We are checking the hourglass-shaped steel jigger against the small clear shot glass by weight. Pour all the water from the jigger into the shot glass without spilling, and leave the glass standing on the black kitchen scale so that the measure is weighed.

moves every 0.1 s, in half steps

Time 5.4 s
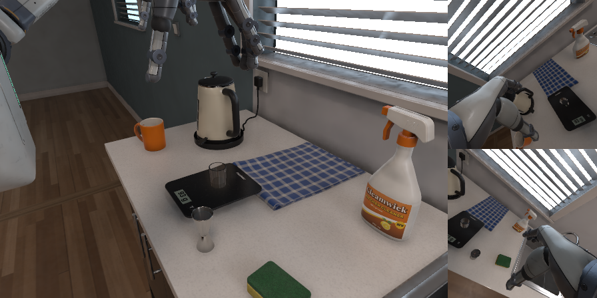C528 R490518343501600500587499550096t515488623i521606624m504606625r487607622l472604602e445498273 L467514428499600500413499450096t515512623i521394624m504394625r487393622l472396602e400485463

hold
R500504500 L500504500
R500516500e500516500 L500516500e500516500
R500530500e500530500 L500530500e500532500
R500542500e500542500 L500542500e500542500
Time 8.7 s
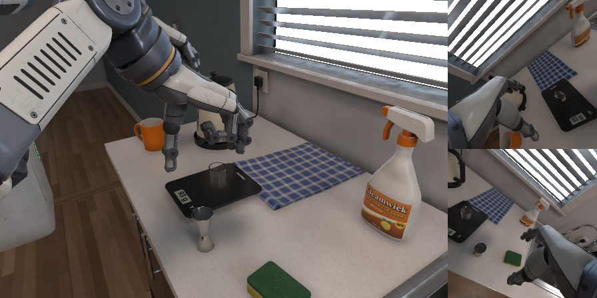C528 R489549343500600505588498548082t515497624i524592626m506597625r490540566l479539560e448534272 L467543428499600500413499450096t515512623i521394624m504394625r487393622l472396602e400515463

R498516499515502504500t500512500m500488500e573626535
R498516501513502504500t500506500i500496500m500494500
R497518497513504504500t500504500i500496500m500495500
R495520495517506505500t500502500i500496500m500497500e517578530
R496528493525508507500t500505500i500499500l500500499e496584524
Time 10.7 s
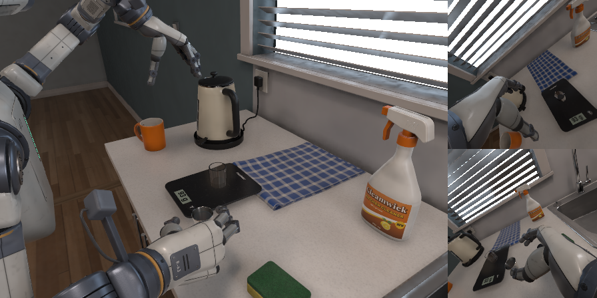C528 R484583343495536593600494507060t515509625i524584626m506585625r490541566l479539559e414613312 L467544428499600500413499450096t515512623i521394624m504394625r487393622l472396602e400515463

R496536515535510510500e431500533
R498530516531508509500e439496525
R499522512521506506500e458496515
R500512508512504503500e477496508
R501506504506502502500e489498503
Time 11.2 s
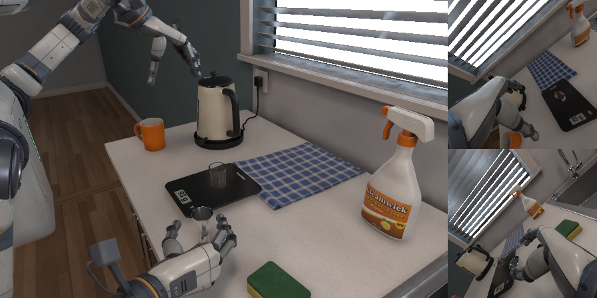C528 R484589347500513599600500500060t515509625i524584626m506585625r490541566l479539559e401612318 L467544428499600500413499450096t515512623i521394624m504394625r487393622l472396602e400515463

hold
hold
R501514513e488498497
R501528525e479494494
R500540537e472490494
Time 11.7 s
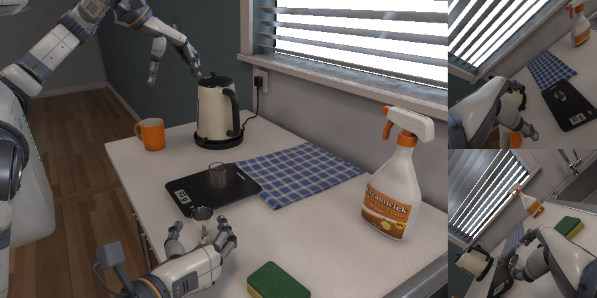C528 R484592350500512599600500500060t515509625i524584626m506585625r490541566l479539559e398611317 L467544428499600500413499450096t515512623i521394624m504394625r487393622l472396602e400515463

R500542546e473490493
R499536548e478490490
R501524542e486492490
R500514531e492496492
R500508521e496498491
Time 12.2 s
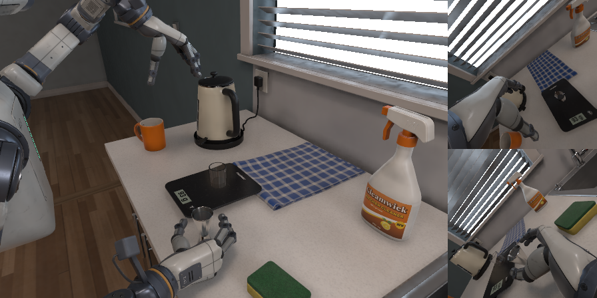C528 R484600361500512599600500500060t515509625i524584626m506585625r490541566l479539559e394609315 L467544428499600500413499450096t515512623i521394624m504394625r487393622l472396602e400515463

Re498498493
R499500502
hold
hold
Rt500505500i500496500m500495500e498498493
R500502500
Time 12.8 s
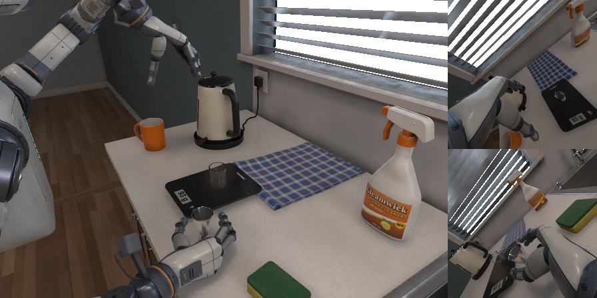C528 R484601362500512599600500500059t515510625i524584626m506584625r490541566l479539559e394609313 L467544428499600500413499450096t515512623i521394624m504394625r487393622l472396602e400515463

Rt500505500i500496500m500495500e499498489
Rt500504500i500495500m500495500
Rt500504500i500495500m500495500
Rt500504500i500495500m500495500
Rt500504500i500495500m500495500
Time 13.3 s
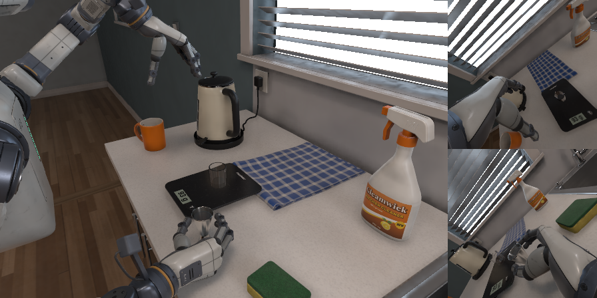C528 R484601362500513599600500500044t515517625i523576626m506575625r490541566l479539559e394608312 L467544428499600500413499450096t515512623i521394624m504394625r487393622l472396602e400515463

Rt500504500i500494500m500495500
Rt500504500i500494500m500495500
Rt500504500i500494500m500495500
Rt500505500i500497500m500495500
Rt499500500i500499500m500495500
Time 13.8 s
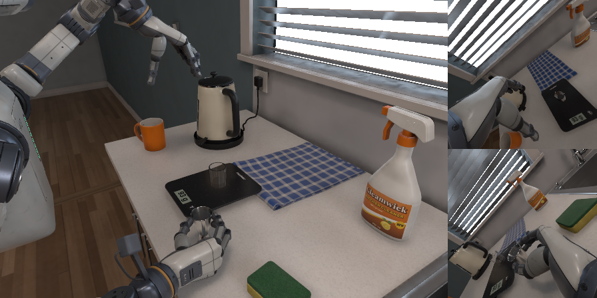C528 R484601362500513599600500500033t515521625i524570626m506567625r490541566l479539559e394608312 L467544428499600500413499450096t515512623i521394624m504394625r487393622l472396602e400515463

Rm500495500
Rt500503499i500497499m500499499
Rt501514497i499492498m500496498r500500499l500500499
Rt502523494i499489497m500493496r500500497l501500497
Rt503528492i498486496m500489495
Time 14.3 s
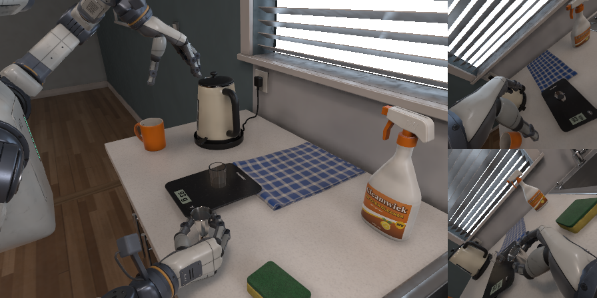C528 R484601362500513599600500500030t515523624i524569626m506565625r490541565l479539558e394608312 L467544428499600500413499450096t515512623i521394624m504394625r487393622l472396602e400515463

Rt503526493r500500497
Rr500500497l501500498
Rl501500498
Rm499489496r500500497l500500498
Rr500500497l500500498
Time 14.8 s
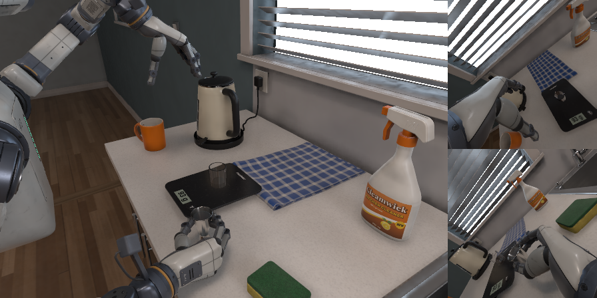C528 R484601362500513599600500500028t515523624i523569625m507565625r490540561l479539555e394608312 L467544428499600500413499450096t515512623i521394624m504394625r487393622l472396602e400515463

hold
Rr500501497l500501498
hold
R501492502
R501484502e506496479
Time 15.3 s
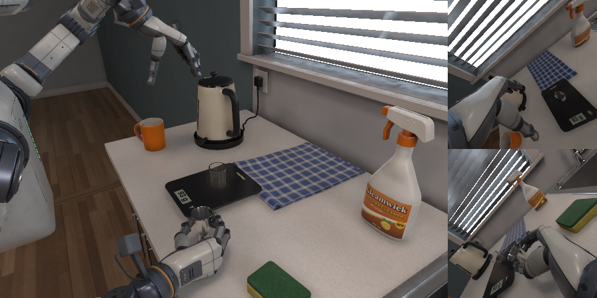C528 R484600362500513599600500500028t515523624i523569625m506565625r490541557l479540552e394608312 L467544428499600500413499450096t515512623i521394624m504394625r487393622l472396602e400515463

R506470510500492500500r499501499l500501499e526490451
R513460520500484500500e555488430
R528456541500478500500e589496442
R543458562499472502500
R552468575499470502500
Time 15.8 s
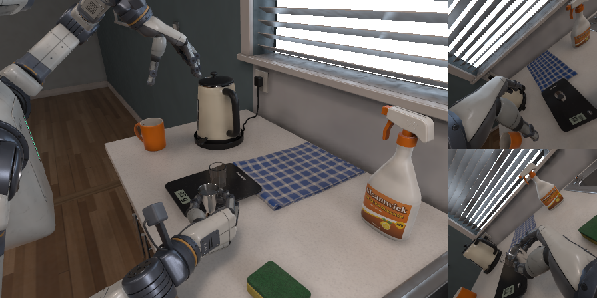C528 R488591369487512598599500513028t515523624i523569625m506565625r490542556l478541551e413607299 L467543428499600500413499450096t515512623i521394624m504394625r487393622l472396602e400515463

R557480578498470499500
R559488581495470495500
R555496578488472490500
R546502573485474487500
R536506566485478486500
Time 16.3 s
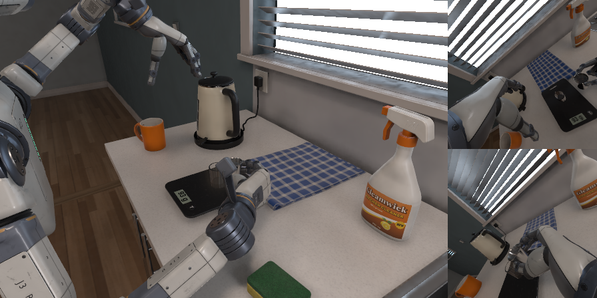C528 R503587392459520589591497542028t515524624i523569625m506565625r490542556l478541551e446605308 L467544428499600500413499450096t515512623i521394624m504394625r487393622l472396602e400515463

R519510559487484486500
R503514551491490487500
R492512535494496490500
R490508520495500495500
R491504510
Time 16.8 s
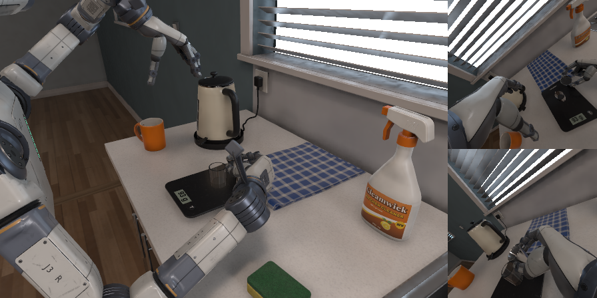C528 R504591403454531583586493551028t515524624i523569625m506565625r490542556l478541551e453603316 L467544428499600500413499450096t515512623i521394624m504394625r487393622l472396602e400515463

hold
hold
hold
hold
hold
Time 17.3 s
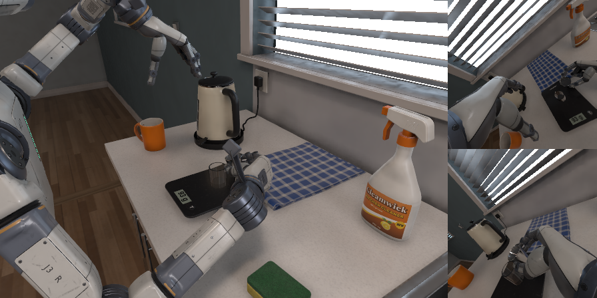C528 R503591404454531583586493550028t515524624i523569625m506565625r490542556l478541551e453603316 L467544428499600500413499450096t515512623i521394624m504394625r487393622l472396602e400515463

hold
hold
hold
hold
hold
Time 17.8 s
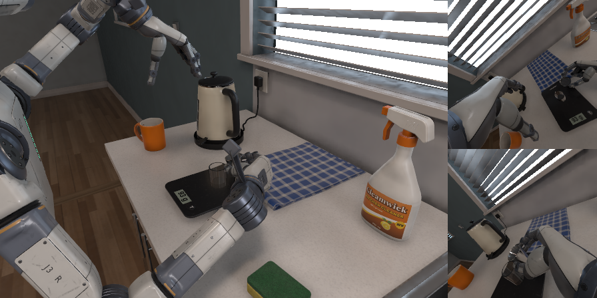C528 R503591404454531583586493550028t515524624i523569625m506565625r490542556l478541551e453603316 L467544428499600500413499450096t515512623i521394624m504394625r487393622l472396602e400515463

hold
hold
hold
hold
hold
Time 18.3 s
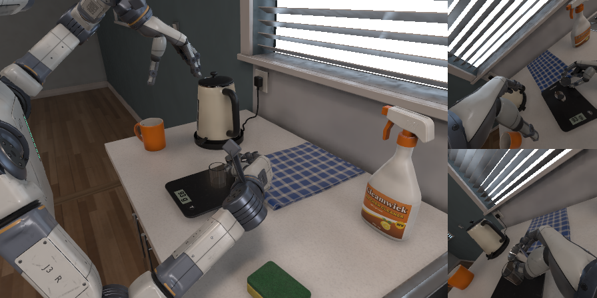C528 R503591404454531583586493550028t515524624i523569625m506565625r490542556l478541551e453603316 L467544428499600500413499450096t515512623i521394624m504394625r487393622l472396602e400515463

R498494508499500498500
R494490515497500495500
R483492522496500493500
R475496524494500492500e496506507
R473496522491498489500e498504506
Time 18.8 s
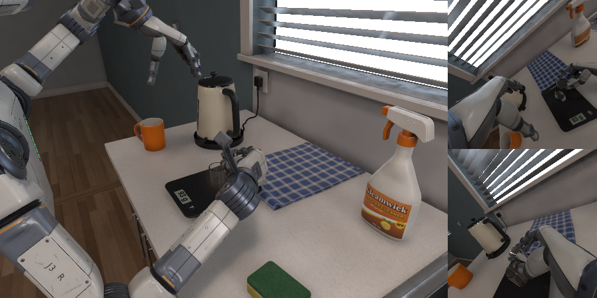C528 R500590408456536582586490551028t515524624i523569625m506565625r490542556l478541551e453603317 L467544428499600500413499450096t515512623i521394624m504394625r487393622l472396602e400515463

R477496516488498484500
R486498513483498479500
R492502508478496473500
R497504503478496469500
R498502501478496469500
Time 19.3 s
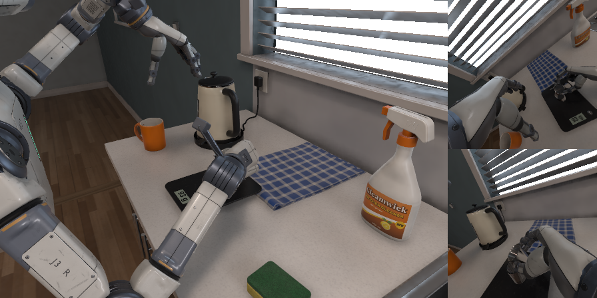C528 R497590411464558573581481555028t515523624i523569625m506565625r490542556l478541551e457600316 L467544428499600500413499450096t515512623i521394624m504394625r487393622l472396602e400515463

R498502501478496469500
R497500503478496469500
R499500504479498469500
R499500502479498469500
R498498501478496469500e514488508
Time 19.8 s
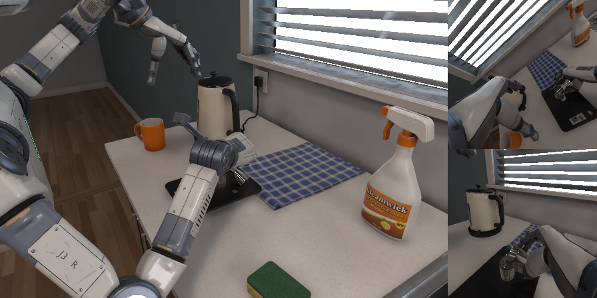C528 R497592411482579558572471562028t515524624i523569625m506565625r490542556l478541551e462596316 L467544428499600500413499450096t515512623i521394624m504394625r487393622l472396602e400515463

R498494501478496469500
R497494503479496469500
R497494503479496469500
R495492505479496469500
R492490506479496469500e522480510
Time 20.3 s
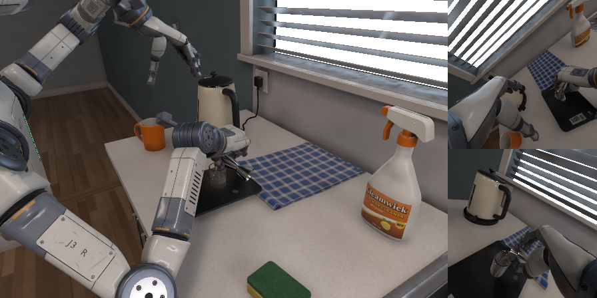C528 R497590411505591541560465571028t515524624i523569625m506565625r490542556l478541551e466592319 L467544428499600500413499450096t515512623i521394624m504394625r487393622l472396602e400515463

R490492506479498469500e526474505
R492494506479498469500e526468503
R492494506483496472500e524468503
R493496504486496475500e520472502
R496498501491498487500
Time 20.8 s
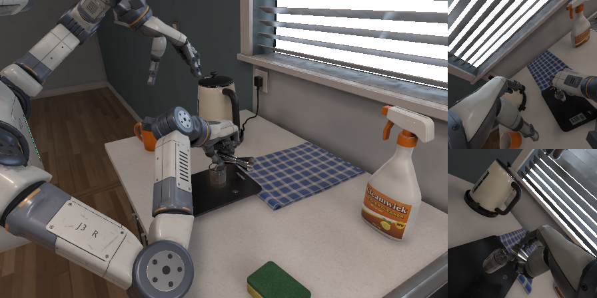C528 R496589412528592527549463578028t515523624i523569625m506565625r490542556l478541551e473585320 L467544428499600500413499450096t515512623i521394624m504394625r487393622l472396602e400515463

hold
R499500502500500500500
hold
hold
hold
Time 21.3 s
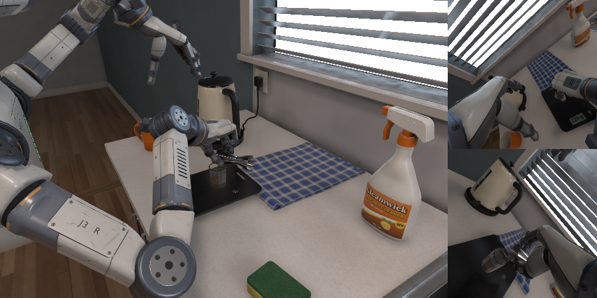C528 R495589412531592524548463580028t515523624i523569625m506565625r490542556l478541551e473584321 L467544428499600500413499450096t515512623i521394624m504394625r487393622l472396602e400515463

hold
hold
hold
hold
hold
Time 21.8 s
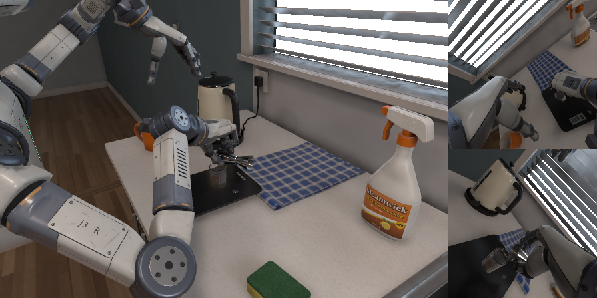C528 R495589412531592524548463580028t515523624i523569625m506565625r490542556l478541551e473584321 L467544428499600500413499450096t515512623i521394624m504394625r487393622l472396602e400515463

R501500498506500508500
R503502497512502518500
R508502494515502527500
R510502493518502532500
R511500489522504533500
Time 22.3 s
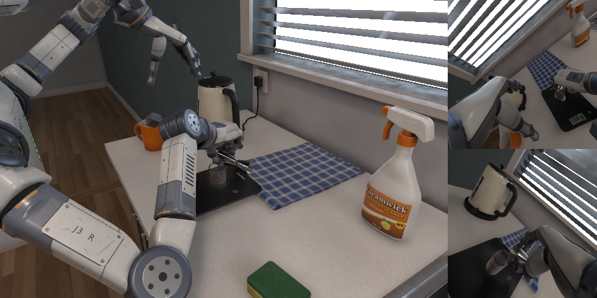C528 R496589411514593534555464575028t515523624i523569625m506565625r490542556l478541551e472585317 L467544428499600500413499450096t515512623i521394624m504394625r487393622l472396602e400515463

R510498486522504531500
R511498484521506531500
R510498480520506533500
R505496474522506533500
R502496469522506533500
